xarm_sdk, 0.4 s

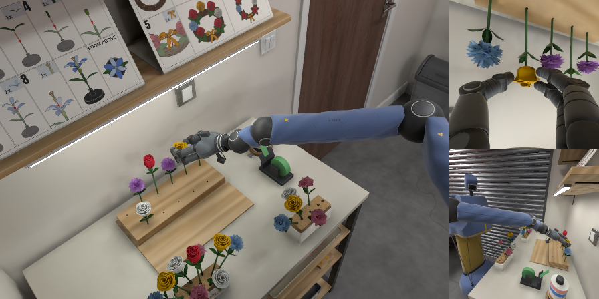R 1109 80 193, 74 49 -46, -53 85 5, 41, tips 0 -31 176, 15 33 178, -15 32 178. Base. Camera 176 380 1156, 62 -31 -72, -50 -86 -6
arm.set_servo_cartesian([1108.9, 80.4, 192.7, 174.0, 62.7, -153.4])
arm.set_gripper_position(228)
arm.move_thumb(0.0, -31.1, 176.4)
arm.move_index(15.2, 32.8, 178.2)
arm.move_middle(-15.2, 31.9, 177.9)
base.move(0.0, 0.0, 0.0)

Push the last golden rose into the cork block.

arm.set_servo_cartesian([1109.1, 80.3, 216.3, 174.3, 62.7, -153.2])
arm.set_gripper_position(145)
arm.move_thumb(0.0, -19.9, 173.5)
arm.move_index(15.2, 21.9, 176.1)
arm.move_middle(-15.2, 22.2, 176.1)
